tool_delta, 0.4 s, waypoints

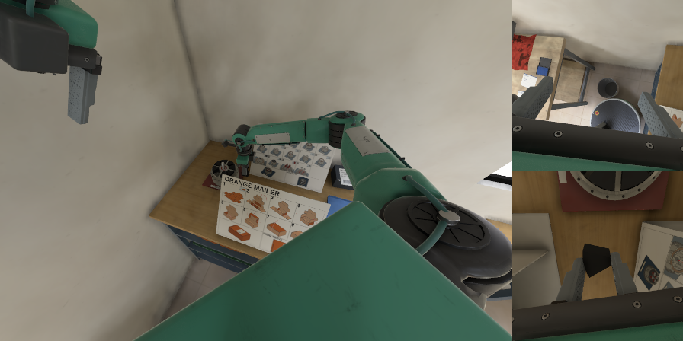R -52 641 565, 1 100 0, 16 0 99, 33. L -248 95 152, -56 80 -21, 25 40 88, 110. Base. Head -30 49. Camera 794, 0 75 66, 100 0 0

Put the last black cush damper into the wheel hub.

R635511504500500555494 L500499500 B500500500 E501500
